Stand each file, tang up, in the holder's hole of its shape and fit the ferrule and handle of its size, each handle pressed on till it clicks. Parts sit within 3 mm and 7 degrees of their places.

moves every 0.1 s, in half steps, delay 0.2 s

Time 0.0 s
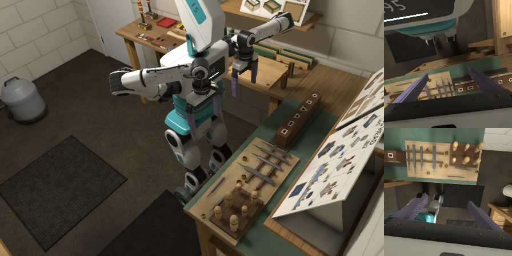C545 R492713464500600500428500430128e418657470 L541726532500600500571500570128e592672585

hold
R483500501
R458500501
R434500502
R417500502
R420500502
R434500502
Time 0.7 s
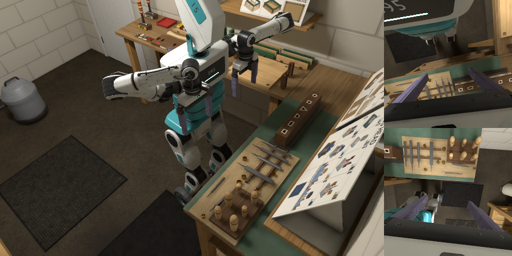C545 R479713465501600500428500430128e406664470 L541726532500600500571500570128e593672585

R458500501501498503500
hold
R497500501
hold
L500500500500500500460
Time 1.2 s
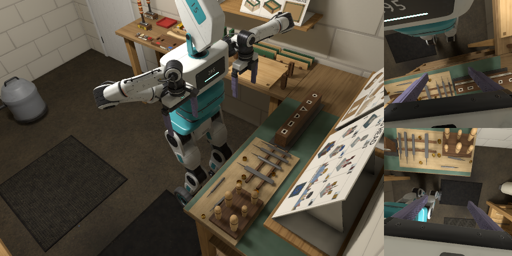C545 R469713465500600500429500430128e399671470 L541726532500600500571500570128e593672585

L504504493496492499460
L512510482491478499460
L522518471485464497500
L528522461481454497460
L532524459479448496460
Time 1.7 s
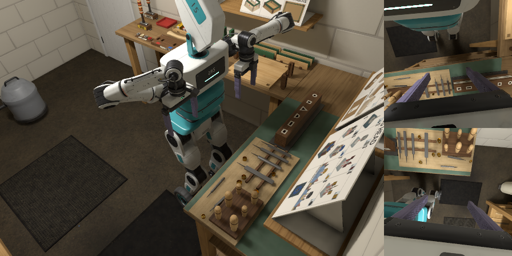C545 R469713465500600500429500430128e399671470 L543728529502600494560504580094e593672587

L533524457476446496460
L534524456476446496460e498492511
L536524457476446496460
L535524458476446496463
L534524460476446496500
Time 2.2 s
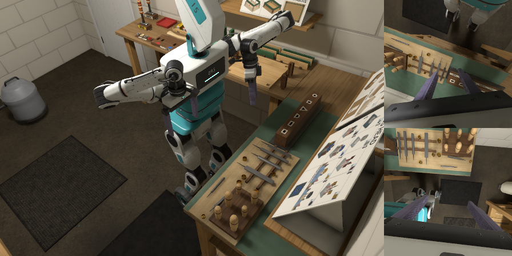C545 R469713465500600500429500430128e399671470 L553735517513596476513522597048e593671589

L532526459475446498500
L531528461474446499500
L530530462472448503500
L528532461469448503500
L525534462468450505500e493506471
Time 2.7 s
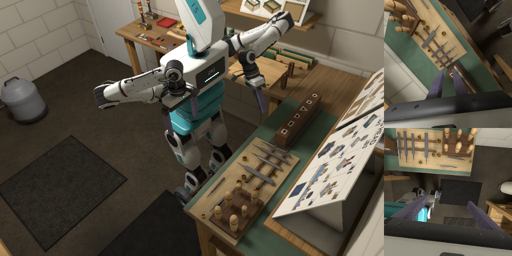C545 R469713465500600500429500430128e399671470 L562742506530589465466544583028e592672584

L522534464467452507500
L520536466464452507500
L519538467463454509500
L517540468460456509500
L513540470459456511500
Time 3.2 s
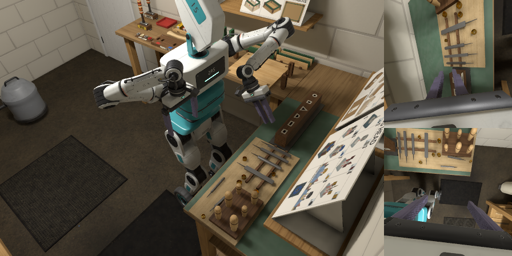C545 R469713465500600500429500430128e399671470 L568752496543578455433561542028e591676575

L508540474459458511500
L504540476456460512500
L502542479455462513500
L497542483454464515500
L492540487454466515500
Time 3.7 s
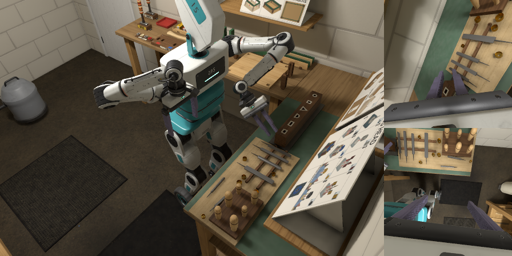C545 R469713465500600500429500430128e399671470 L570764489555564446420558487028e590691564

L488540492454466515500e481568463
L482540498451468516500e464544452
L478540500450470517500e452530446
L476538503453472517500e449526447
L477538506456476516500e449532454
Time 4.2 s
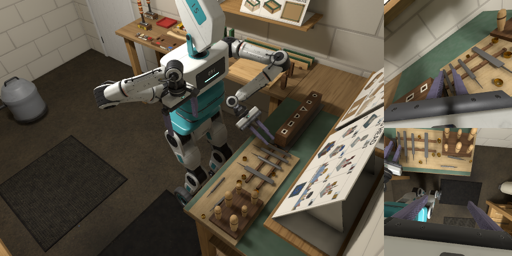C545 R469712465500600500429500430128e399671470 L566775487565546440424530442028e583706552

L479528506460480514500e453526462
L485522504472484510500e458520470
L492512502484490506500e473510482
hold
L499502502
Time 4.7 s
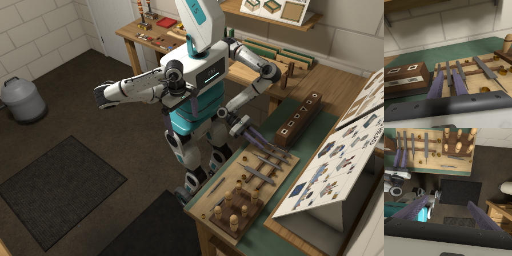C545 R469712465500600500429500430128e399671470 L561782488571534438434501425028e571713542

hold
hold
hold
L500518500
L501534503
L501538503
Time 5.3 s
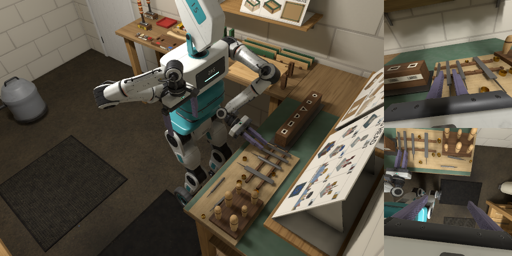C545 R469713465500600500429500430128e399671470 L561782488571534438434500425028e571714542

L500530500
L500518500
hold
hold
L499500502500500500472
